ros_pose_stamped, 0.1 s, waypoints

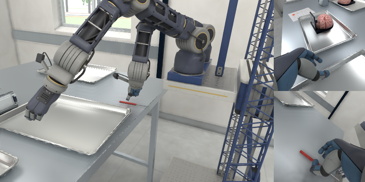R 428 317 31, 31 4 -95, 12 -99 0, 12, tips 14 21 90, 14 55 91, 5 36 62, -8 34 56. L 542 737 124, 58 -27 -77, 6 -93 37, 16, tips 13 -19 105, 13 -60 105, 5 -37 62, -9 -34 56. Camera 38 1111 436, 37 -84 -38, -91 -42 4
right_pose: {position: {x: 0.4283, y: 0.3172, z: 0.0311}, orientation: {x: -0.986, y: -0.060, z: -0.155, w: 0.009}}
right_gripper: {position: 0.0119}
right_thumb: {thumb_x: 0.0138, thumb_y: 0.0213, thumb_z: 0.0903}
right_index: {index_x: 0.0144, index_y: 0.0555, index_z: 0.0913}
right_middle: {middle_x: 0.0054, middle_y: 0.0362, middle_z: 0.0620}
right_ring: {ring_x: -0.0084, ring_y: 0.0339, ring_z: 0.0557}
left_pose: {position: {x: 0.5423, y: 0.7375, z: 0.1244}, orientation: {x: 0.936, y: 0.083, z: 0.297, w: 0.169}}
left_gripper: {position: 0.0165}
left_thumb: {thumb_x: 0.0126, thumb_y: -0.0193, thumb_z: 0.1048}
left_index: {index_x: 0.0130, index_y: -0.0600, index_z: 0.1053}
left_middle: {middle_x: 0.0055, middle_y: -0.0368, middle_z: 0.0620}
left_ring: {ring_x: -0.0086, ring_y: -0.0336, ring_z: 0.0558}

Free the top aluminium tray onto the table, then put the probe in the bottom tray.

right_pose: {position: {x: 0.4284, y: 0.3173, z: 0.0319}, orientation: {x: -0.986, y: -0.060, z: -0.155, w: 0.010}}
right_gripper: {position: 0.0079}
right_thumb: {thumb_x: 0.0148, thumb_y: 0.0253, thumb_z: 0.0893}
right_index: {index_x: 0.0154, index_y: 0.0515, index_z: 0.0903}
right_middle: {middle_x: 0.0054, middle_y: 0.0362, middle_z: 0.0611}
right_ring: {ring_x: -0.0084, ring_y: 0.0338, ring_z: 0.0549}
left_pose: {position: {x: 0.5417, y: 0.7381, z: 0.1244}, orientation: {x: 0.935, y: 0.084, z: 0.301, w: 0.165}}
left_gripper: {position: 0.0159}
left_thumb: {thumb_x: 0.0125, thumb_y: -0.0192, thumb_z: 0.1048}
left_index: {index_x: 0.0126, index_y: -0.0594, index_z: 0.1055}
left_middle: {middle_x: 0.0055, middle_y: -0.0369, middle_z: 0.0620}
left_ring: {ring_x: -0.0086, ring_y: -0.0334, ring_z: 0.0560}
